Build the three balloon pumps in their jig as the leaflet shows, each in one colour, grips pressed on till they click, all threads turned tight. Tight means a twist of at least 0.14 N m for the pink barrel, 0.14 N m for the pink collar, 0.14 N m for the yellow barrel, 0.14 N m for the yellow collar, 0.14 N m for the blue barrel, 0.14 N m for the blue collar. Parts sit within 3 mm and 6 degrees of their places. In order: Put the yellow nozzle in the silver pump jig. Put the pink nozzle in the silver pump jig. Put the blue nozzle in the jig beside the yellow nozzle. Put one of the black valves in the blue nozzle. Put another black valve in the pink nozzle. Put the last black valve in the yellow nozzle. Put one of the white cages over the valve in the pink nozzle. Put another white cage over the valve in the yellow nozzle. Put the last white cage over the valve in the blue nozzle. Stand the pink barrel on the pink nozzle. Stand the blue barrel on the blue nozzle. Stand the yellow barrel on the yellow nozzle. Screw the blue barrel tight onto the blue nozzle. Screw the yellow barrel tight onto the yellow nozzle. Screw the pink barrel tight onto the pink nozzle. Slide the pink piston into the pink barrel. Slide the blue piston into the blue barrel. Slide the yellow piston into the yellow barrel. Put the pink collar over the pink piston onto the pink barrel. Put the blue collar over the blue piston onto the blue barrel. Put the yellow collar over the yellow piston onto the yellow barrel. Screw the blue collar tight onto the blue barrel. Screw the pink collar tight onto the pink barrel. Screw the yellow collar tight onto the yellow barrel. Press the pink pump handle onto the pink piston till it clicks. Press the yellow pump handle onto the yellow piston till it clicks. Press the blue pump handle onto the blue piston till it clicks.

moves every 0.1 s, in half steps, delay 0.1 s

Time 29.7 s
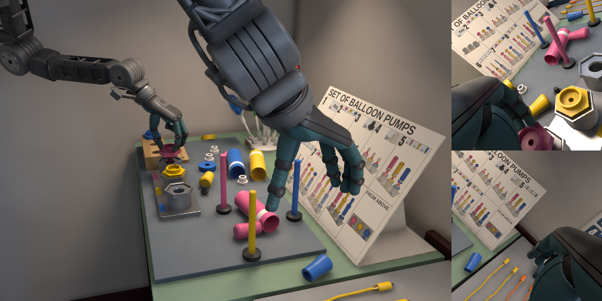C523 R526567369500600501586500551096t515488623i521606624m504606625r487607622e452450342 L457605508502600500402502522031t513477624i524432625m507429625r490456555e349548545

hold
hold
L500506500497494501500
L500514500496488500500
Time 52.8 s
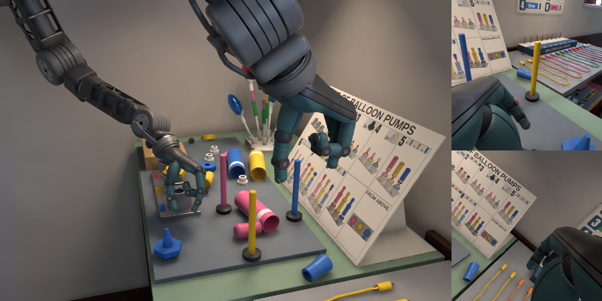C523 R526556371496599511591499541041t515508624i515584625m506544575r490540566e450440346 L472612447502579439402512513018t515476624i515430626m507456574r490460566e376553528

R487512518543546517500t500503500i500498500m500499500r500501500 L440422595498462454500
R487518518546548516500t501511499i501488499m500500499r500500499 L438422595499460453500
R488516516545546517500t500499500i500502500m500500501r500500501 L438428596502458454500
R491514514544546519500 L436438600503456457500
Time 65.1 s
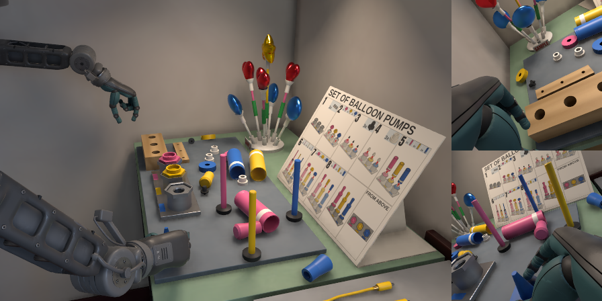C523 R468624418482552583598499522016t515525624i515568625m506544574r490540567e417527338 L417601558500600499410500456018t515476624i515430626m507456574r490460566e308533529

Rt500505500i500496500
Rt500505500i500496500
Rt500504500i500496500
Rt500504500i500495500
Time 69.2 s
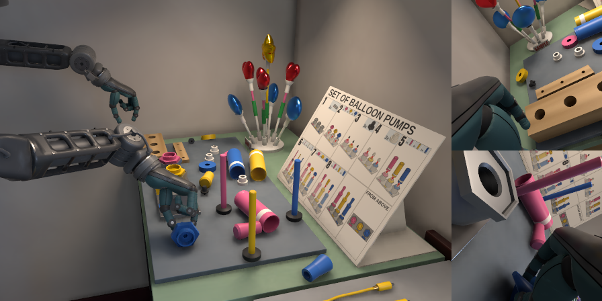C523 R474625430513582444597499522005t515533624i516561625m507545563r490543556e399553378 L417601558500600499410500456018t515476624i515430626m507456574r490460566e308533529

hold
Rt502508498i501492498
R500502500t500501500i500499500
Rt500498500i500502500
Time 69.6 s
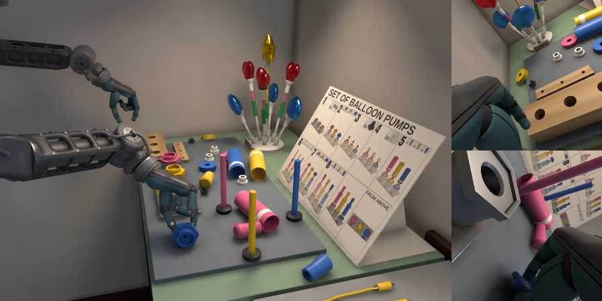C523 R474625430513582444597499522006t516532624i516562625m507545563r490543556e399553378 L417601558500600499410500456018t515476624i515430626m507456574r490460566e308533529

Rt500496500i500504500
Rt500493500i500507500m500500502r500499502
Rt500493500i499506500m500499507r500499505
Rt500496500i499503500m500498507r500499505
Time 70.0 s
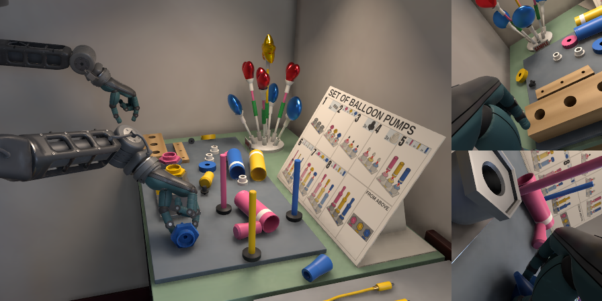C523 R474626430513582444597499522014t515527624i516567625m507545564r490542557e399553379 L417601558500600499410500456018t515476624i515430626m507456574r490460566e308533529

Rm500499507r500499506
R500492504m500500505r500499505
R498482513m500500502r500499504
R497472521m500500502
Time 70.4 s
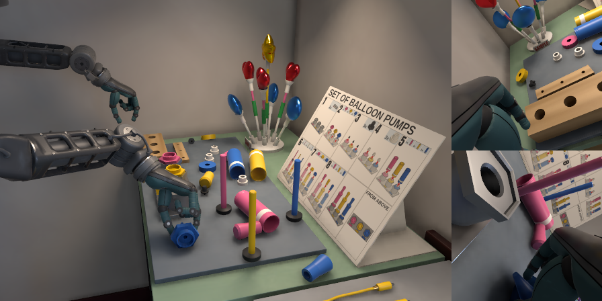C523 R474625431513582444597499522017t515524624i515569625m507543573r490541564e399553379 L417601558500600499410500456018t515476624i515430626m507456574r490460566e308533529

R495466524r500500501e505500509
R496472518r500500501e504500506
R498484508e503500504
Re501502503
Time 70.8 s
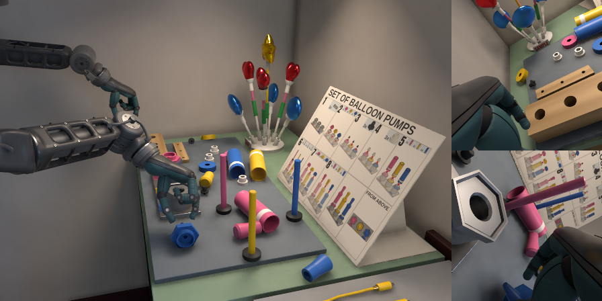C523 R473619435513582444597499522017t515524624i515569625m507543574r490540566e399553380 L417601558500600499410500456018t515476624i515430626m507456574r490460566e308533529

hold
hold
R502486496508500502500t500493500i500506500
R503476488519498502500t500488500i500512500
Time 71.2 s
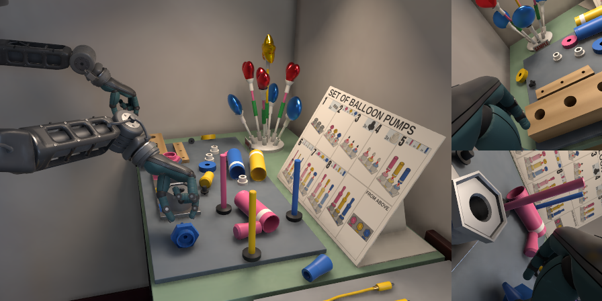C523 R473619435513582444597499522017t515524624i515569625m507543574r490540566e399553380 L417601558500600499410500456018t515476624i515430626m507456574r490460566e308533529

R507480477536496504500
R508492466548494506500
R509496462559492507500
R510496461564492506500
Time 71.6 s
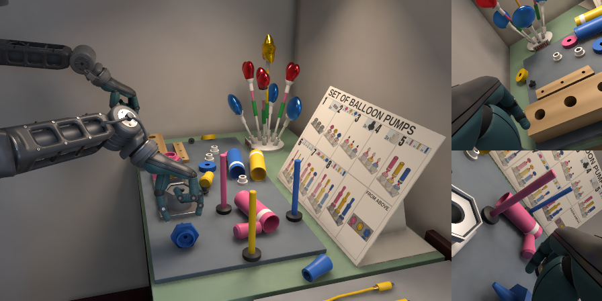C523 R474616430511596474597496525034t515513624i515581625m507543574r490540566e396548363 L417601558501600499410500456018t515476624i515430626m507456574r490460566e308533529

R511498459565492509500
R511500459566492510500e510438402
R511502459566492510500
R511504459566492510500
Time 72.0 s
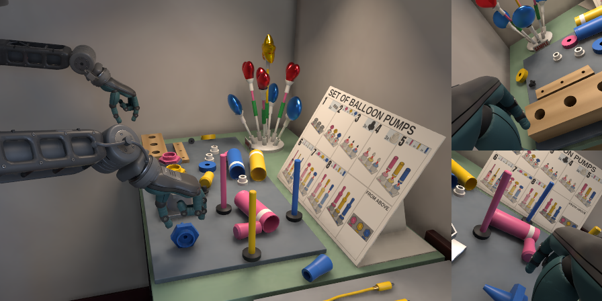C523 R476616424505598519596490527035t515512624i515581625m507543574r490540566e397536344 L417601558501600499410500456018t515476624i515430626m507456574r490460566e308533529

R512504461566492510500
R511506463565492512500
R513506464561492512500
R513510464555492511500
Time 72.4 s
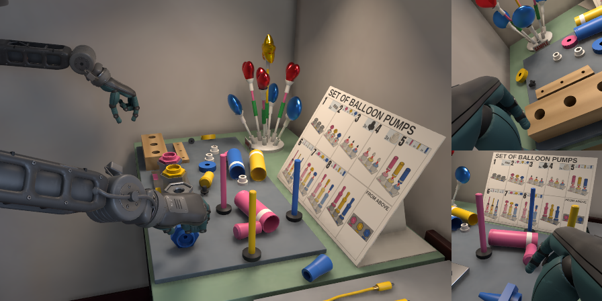C523 R478616419498583556595485526035t515512624i515581625m507543574r490540566e403528335 L417601558500600499410500456018t515476624i515430626m507456574r490460566e308533529

R509528473543494508500
R503546484529496505500
R499550497514498503500
R499542502
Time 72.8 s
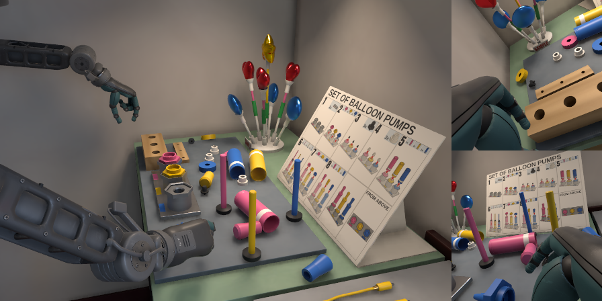C523 R480621414492565576595483524035t515512624i515581625m507543574r490540566e415527337 L417601558500600499410500456018t515476624i515430626m507456574r490460566e308533529

R499526502
hold
hold
hold
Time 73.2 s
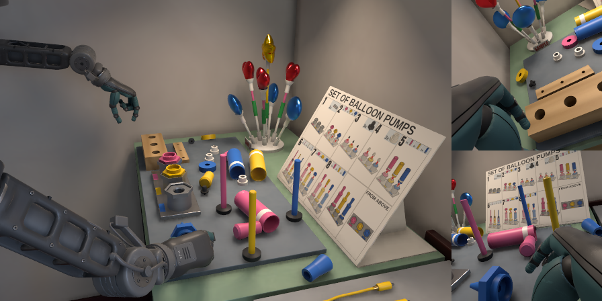C523 R480626415492564576595482524035t515512624i515581625m507543574r490540566e416531341 L417601558500600499410500456018t515476624i515430626m507456574r490460566e308533529

R495504511t500502500i500499500
R489508523502502501500t500507500i500494500r500500499
R482508531t500501500i500499500r500499500
R484502528502502501500r500499500
R492492516501502498500r500500501
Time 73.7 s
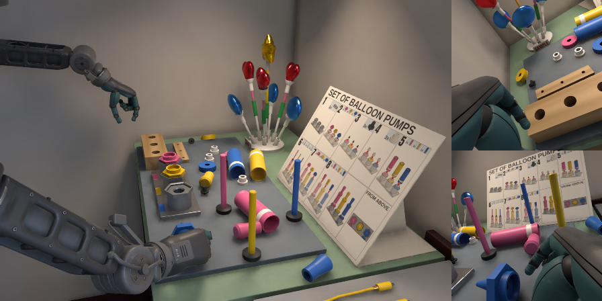C523 R478627419493564577596483523029t515516624i515578625m507543574r490540566e415533343 L417601558500600499410500456018t515476624i515430626m507456574r490460566e308533529

R499488506
R499492502
R500496500
hold
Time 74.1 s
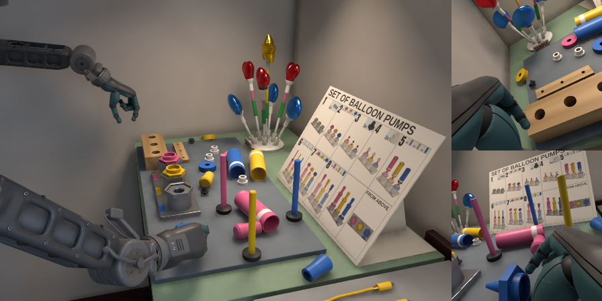C523 R477625421494564577596482523032t515514624i515580625m507543574r490540567e413533342 L417601558500600499410500456018t515476624i515430626m507456574r490460566e308533529

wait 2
Rt500505500i500495500
hold
Rt500505500i500495500
Rt500504500i500495500
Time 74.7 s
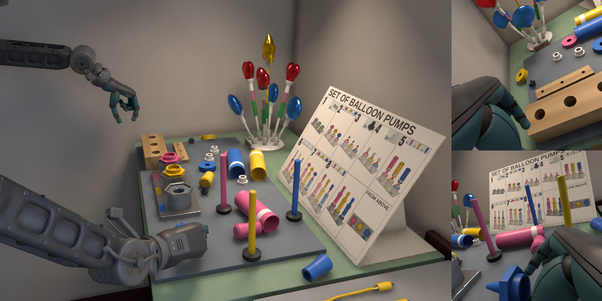C523 R477625421494564577596482523027t515517624i515576625m507543574r490540567e413533342 L417601558500600499410500456018t515476624i515430626m507456574r490460566e308533529

Rt500504500
Rt500504500i500496500
Rt500504500i500496500
Rt500503499r500500499
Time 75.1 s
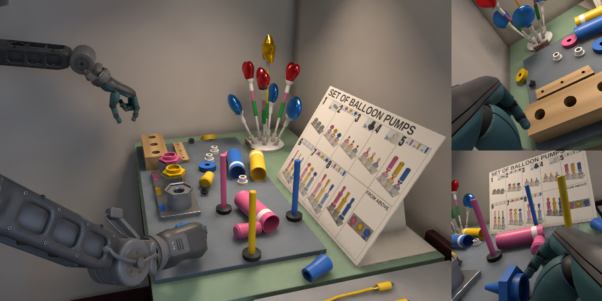C523 R477625421494564577596482523021t515521624i515572625m507543574r490540567e413533342 L417601558500600499410500456018t515476624i515430626m507456574r490460566e308533529

Rt500510498i501490498m500500498r500500497
Rt501517496i502483495m500500497
R500490500t501519495i502481494m500500497r500500497
R500472500t502520495i502481495m500500497r500500497
